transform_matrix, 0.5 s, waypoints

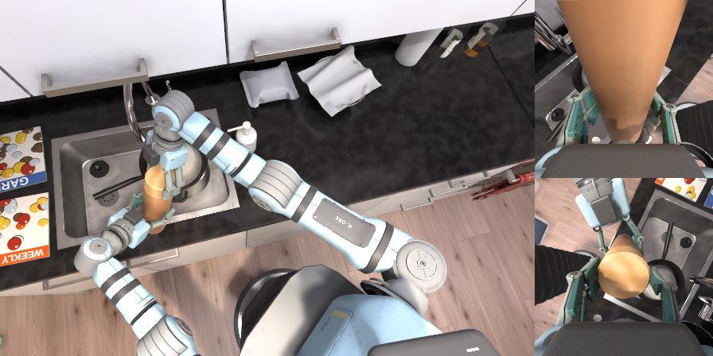R 575 -64 304, 5 41 -91, 98 -20 -4, 73. L 582 -15 184, 15 -72 -68, -99 -10 -10, 71. Camera 260 3 1052, 15 -30 -94, -78 -62 7
right matrix: 0.197 0.979 0.046 0.575 0.892 -0.199 0.405 -0.064 0.406 -0.039 -0.913 0.304; gripper: 0.073
left matrix: -0.002 -0.989 0.147 0.582 -0.689 -0.105 -0.717 -0.015 0.725 -0.103 -0.681 0.184; gripper: 0.071

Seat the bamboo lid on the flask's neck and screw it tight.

right matrix: 0.399 0.915 0.054 0.575 0.830 -0.386 0.403 -0.063 0.390 -0.116 -0.914 0.303; gripper: 0.063
left matrix: -0.003 -0.987 0.158 0.583 -0.691 -0.112 -0.714 -0.015 0.723 -0.112 -0.682 0.185; gripper: 0.062
